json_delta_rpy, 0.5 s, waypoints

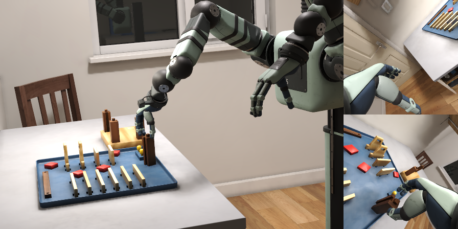R 541 -200 105, 0 -1 -100, 20 -98 1, 44, tips 12 11 104, 20 67 105, 5 68 105, -8 34 55. L 437 353 266, 0 0 -100, -100 0 0, 81, tips 13 10 103, 18 -89 104, 3 -89 105, -11 -90 102. Base. Camera 1152 1436 554, -38 -90 -22, -91 41 -7

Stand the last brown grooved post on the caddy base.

{"right": {"position": {"x": -0.3, "y": -1.1, "z": -16.3}, "thumb": {"thumb_x": 0.0, "thumb_y": -0.5, "thumb_z": 0.0}, "index": {"index_x": 0.0, "index_y": 0.2, "index_z": 0.0}, "middle": {"middle_x": 0.7, "middle_y": 0.2, "middle_z": -0.1}, "ring": {"ring_x": 0.0, "ring_y": 0.0, "ring_z": 0.1}}, "left": {"position": {"x": -0.1, "y": -0.1, "z": 0.1}}}
